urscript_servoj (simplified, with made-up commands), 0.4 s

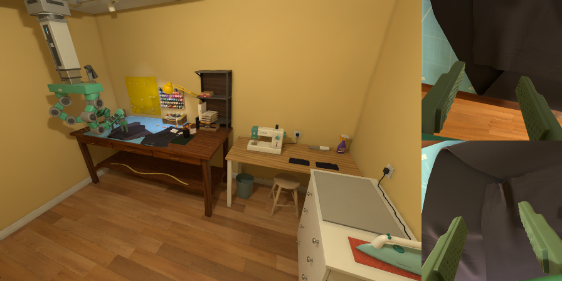R joints -6 -46 51 102 128 137 134, 308 -203 113, 1 0 -100, -1 100 0, 63. L joints -33 -51 80 72 136 125 -10, 304 38 114, 1 0 -100, 1 -100 0, 63. Torso joints 524. Base. Camera -1279 -2077 958, 83 36 -42, 38 -92 -3
right: servoj([-0.1079, -0.8000, 0.8978, 1.7802, 2.2425, 2.3860, 2.3378])
right: rq_move(101)
left: servoj([-0.5779, -0.8932, 1.3943, 1.2602, 2.3726, 2.1868, -0.1777])
left: rq_move(101)
set_torso([0.524])
set_base([0.000, 0.000, 0.0000])

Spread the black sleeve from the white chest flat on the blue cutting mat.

right: servoj([-0.1076, -0.8059, 0.9226, 1.7757, 2.2177, 2.4194, 2.3136])
left: servoj([-0.5782, -0.8798, 1.3812, 1.2819, 2.3454, 2.2291, -0.2042])
set_base([0.000, 0.000, -0.0001])
